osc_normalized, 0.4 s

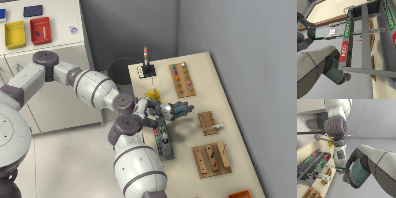R 714 87 989, 80 -8 -59, 14 99 5, 0, tips 24 46 134, 27 69 136, 9 54 90. L 837 145 912, 97 11 -23, -22 84 -50, 6, tips 21 -39 153, 24 -77 155, 9 -54 93. Base. Camera 416 -693 2241, 17 56 -81, 94 -34 -3

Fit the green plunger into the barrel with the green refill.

[0.000, 0.002, -0.032, 0.000, 0.000, 0.000, 1.00, 0.000, 0.000, 0.000, 0.000, 0.000, 0.000, 0.000, 0.000, 0.000, 0.000, 0.000, 0.000, 0.000, 0.000, 0.000, 0.89, 0.000, 0.000, 0.000, 0.000, 0.000, 0.000, 0.000, 0.000, 0.000, 0.000, 0.000, 0.000]
